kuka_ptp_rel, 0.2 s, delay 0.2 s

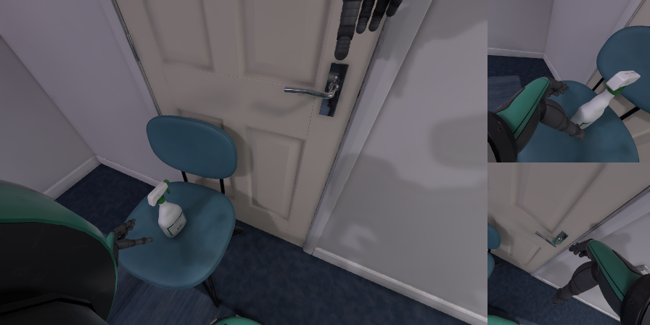R joints 125 14 -81 89 -99 96 -106, 485 58 1198, 0 0 -100, 100 0 0, 96, tips 15 -12 123, 21 106 124, 4 106 125, -13 107 122, -28 104 102. L joints -27 7 40 77 -39 19 128, 249 552 613, 82 -17 -54, -21 -98 -2, 94, tips 15 8 124, 21 -101 126, 3 -101 125, -13 -101 122, -28 -101 104. Torso joints 240. Camera 132 38 1292, 60 34 -72, 44 -89 -6

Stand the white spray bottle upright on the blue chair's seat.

END
